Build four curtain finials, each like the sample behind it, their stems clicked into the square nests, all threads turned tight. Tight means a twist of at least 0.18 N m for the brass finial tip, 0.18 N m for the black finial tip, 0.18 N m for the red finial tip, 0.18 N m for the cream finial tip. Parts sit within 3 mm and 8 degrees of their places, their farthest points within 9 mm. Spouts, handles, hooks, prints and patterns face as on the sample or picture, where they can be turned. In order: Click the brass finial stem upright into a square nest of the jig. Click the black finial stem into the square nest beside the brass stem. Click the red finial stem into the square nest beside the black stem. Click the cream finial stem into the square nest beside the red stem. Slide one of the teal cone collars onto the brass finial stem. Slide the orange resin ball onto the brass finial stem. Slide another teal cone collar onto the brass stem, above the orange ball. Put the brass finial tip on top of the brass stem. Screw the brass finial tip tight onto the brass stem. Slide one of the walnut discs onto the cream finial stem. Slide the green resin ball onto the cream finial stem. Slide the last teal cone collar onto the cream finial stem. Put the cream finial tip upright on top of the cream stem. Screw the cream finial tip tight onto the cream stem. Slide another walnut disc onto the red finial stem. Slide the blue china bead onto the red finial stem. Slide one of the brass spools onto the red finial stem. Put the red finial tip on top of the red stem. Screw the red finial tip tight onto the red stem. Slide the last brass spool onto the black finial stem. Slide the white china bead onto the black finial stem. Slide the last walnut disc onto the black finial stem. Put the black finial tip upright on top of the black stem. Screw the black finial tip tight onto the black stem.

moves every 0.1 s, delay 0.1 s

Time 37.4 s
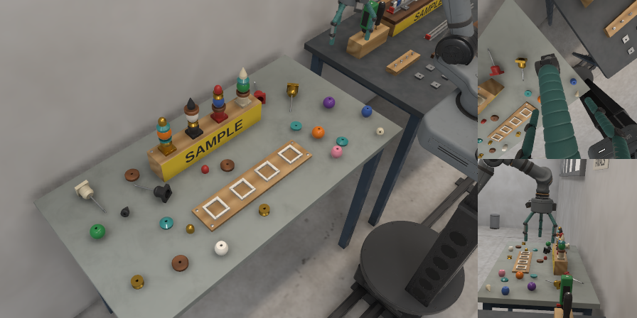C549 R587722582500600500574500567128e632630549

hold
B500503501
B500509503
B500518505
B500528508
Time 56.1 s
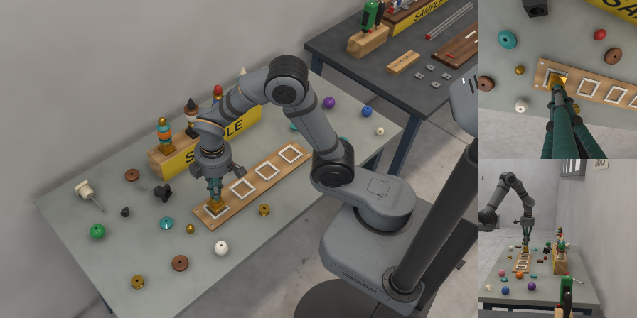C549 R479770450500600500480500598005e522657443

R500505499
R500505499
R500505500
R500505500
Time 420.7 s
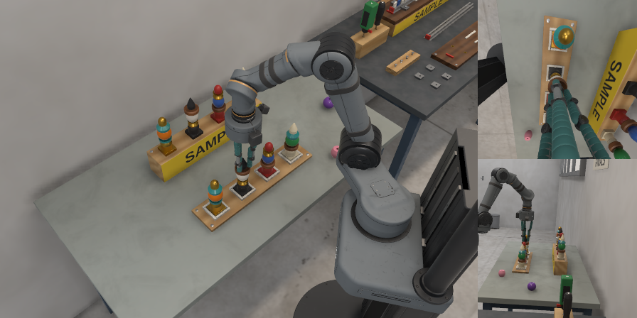C549 R500755468499600500401499517025e549651456

R500500500500554500500
R500500500500554499500
R500500500500554500500
R500500500500554500500
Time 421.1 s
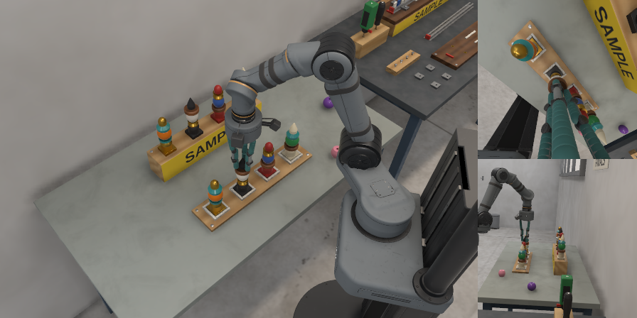C549 R500755468500600500436500577025e549651456

R500500500500553500500
R500500500500554500500
R500500500499554500500
R500500500499554500500
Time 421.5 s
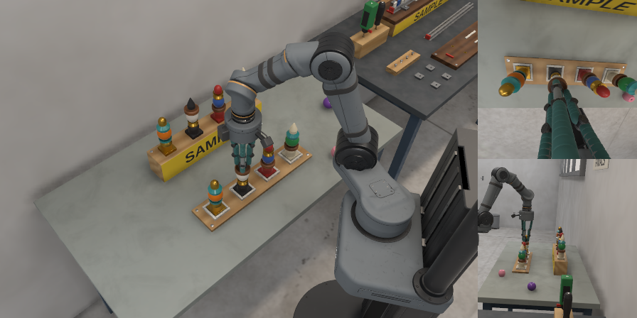C549 R500755468500600501522499598025e548650455

R500500500500553500500
R500500500500553500500e500500500
R500500500500551500500
R500500500500539500500
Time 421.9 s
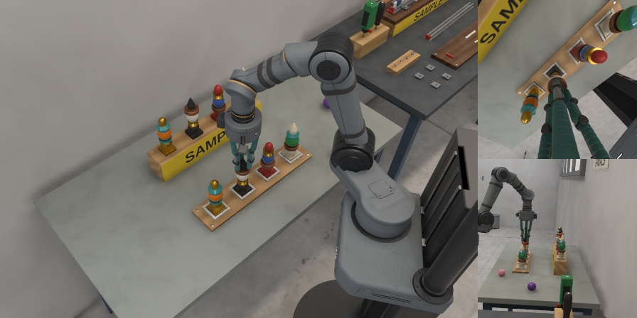C549 R500755468500600500580500560025e548650455

R500500500500525500500
R500500500500518500500
R500500500500517500500
R500500500500518500500
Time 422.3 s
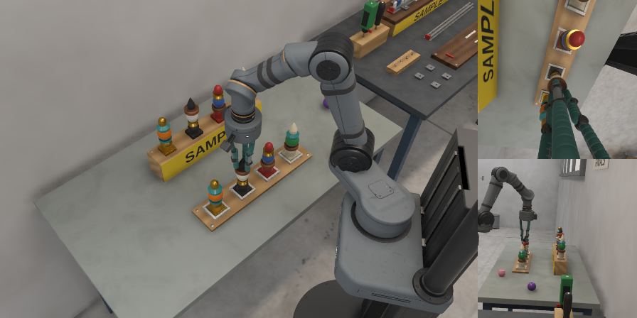C549 R500755468500600500599500515025e547650454

R500500500500520500500
R500500500500533500500
R500500500500546500500
R500500500500552500500
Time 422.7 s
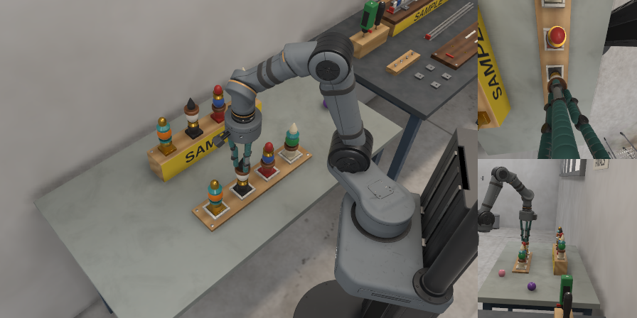C549 R500755468500600500596500472025e547649453

R500500500500553500500
R500500500499553500500e499500500
R500500500499553500500
R500500500500553500500
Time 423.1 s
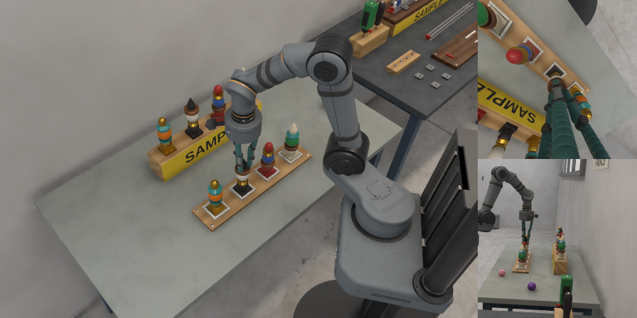C549 R500755468500600500555500416025e546649452

R500500500500550500500
R500500500500531500500
R500500500500511500500
hold
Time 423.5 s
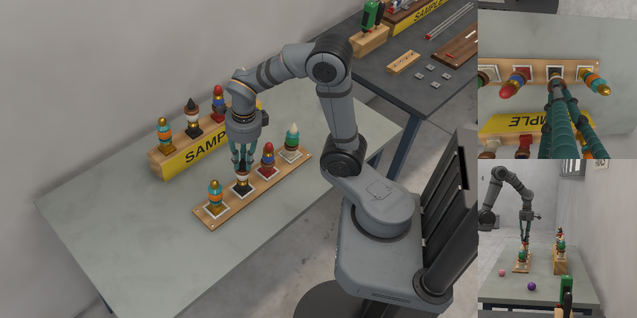C549 R500755468499600500492500400025e546648451

hold
R500500500500488500510
R500500500500474500507
R500500500500461500500
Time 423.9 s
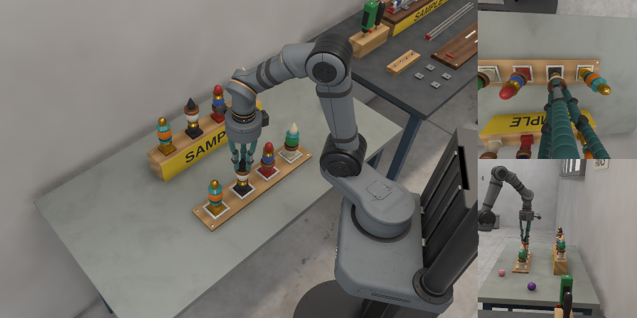C549 R500755468499600500502500400029e546648451

R500500500500451500500
R500500500500447500500
R500500500500446500500
R500500500500447500500
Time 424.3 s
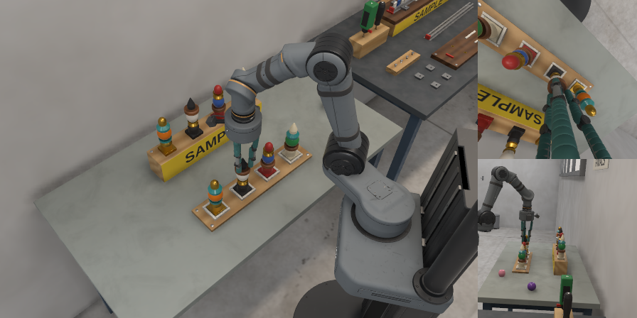C549 R500755468500600500569500427032e546649452

R500500500500447500500
R500500500500446500500
R500500501500446500500e504503506
R500500501500447500500
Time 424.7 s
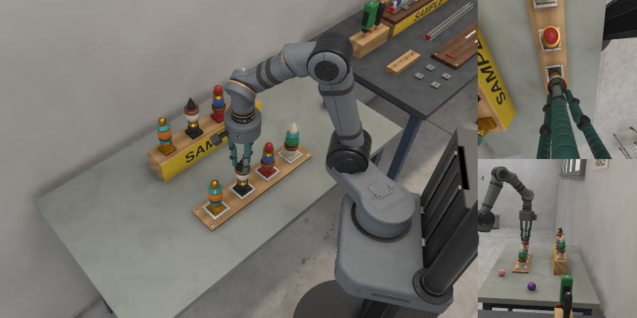C549 R500755468500600500600500500032e547650454

R501500500499447500500
R500500499499446500500
R500500500500446500500
R500500501500447500500
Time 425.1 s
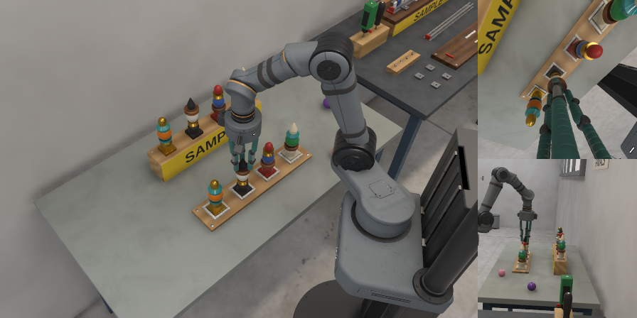C549 R500755467500600500569500573032e548650455

R500500500500447500500
R500500500500447500500
R500500500500446500500
R500500500500446500500
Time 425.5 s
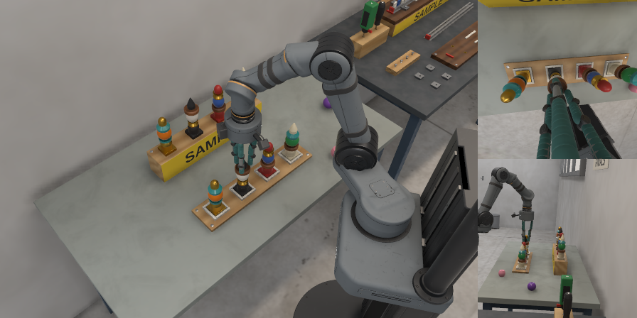C549 R500755468500600501495499600032e548651455

R500500500500446500500
R500500500500446500500
R500500500500446500500
R500500500500447500500
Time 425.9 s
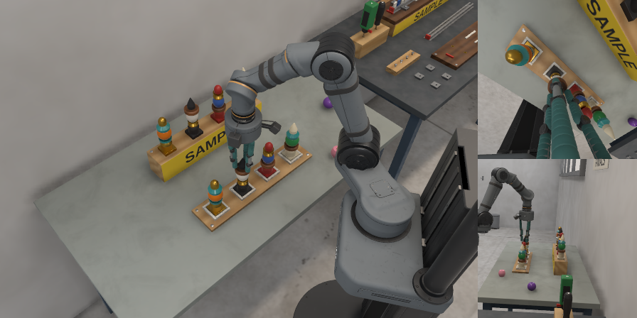C549 R500755468500600501424499565032e549651456

R500500500500447500500
R500500500500447500500
R500500500500446500500
R500500500500446500500
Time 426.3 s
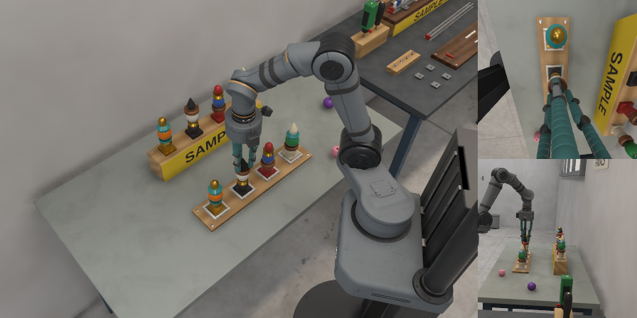C549 R500755468499600500401499490032e549651456

R500500500500450500500
R500500500500469500500
hold
hold
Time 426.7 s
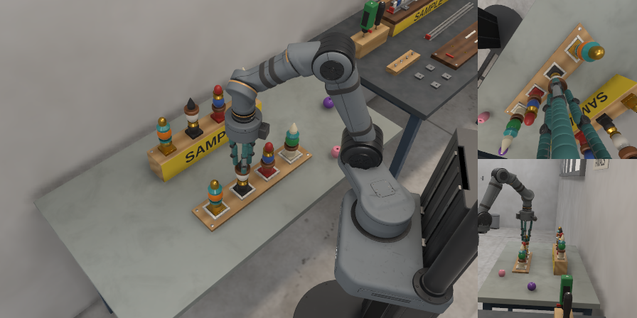C549 R500755468500600500423500437032e549652457

R500500500500500500500
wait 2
R500500500500513500489
R500500500500526500500
R500500500500539500500e501501501
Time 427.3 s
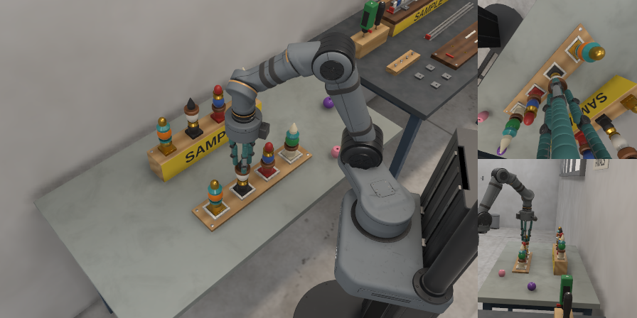C549 R500755468500600500415500447028e549651456

R500500500500549500500
R500500500500553500500
R500500500500554500494
R500500500500554500500
